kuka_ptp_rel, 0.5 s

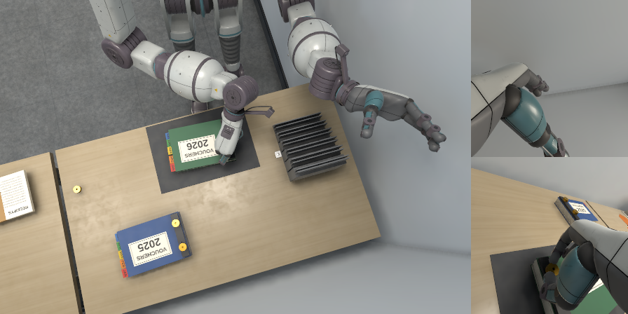R joints 14 10 -51 112 -27 -104 80, 457 32 48, 4 0 -100, 81 -59 3, 8, tips 24 38 133, 27 76 134, 9 56 79. L joints 2 12 5 130 114 31 -3, 574 372 524, 81 -17 56, -22 -97 2, 119, tips 21 14 152, 30 -130 154, 6 -130 154. Torso joints 568. Base. Camera 703 12 1189, -19 3 -98, 13 99 1

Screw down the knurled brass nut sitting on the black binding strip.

R: PTP_REL {A1 -0.25, A2 -2.65, A3 1.27, A4 -2.02, A5 -2.24, A6 -4.03, A7 4.43}
R: GRIP(10.4)
R: SET_thumb({thumb_x -1.0, thumb_y -8.8, thumb_z 2.7})
R: SET_index({index_x -1.3, index_y 9.1, index_z 3.2})
L: PTP_REL {A1 -0.04, A2 0.01, A3 0.09, A4 -0.09, A5 0.01, A6 -0.07, A7 0.10}
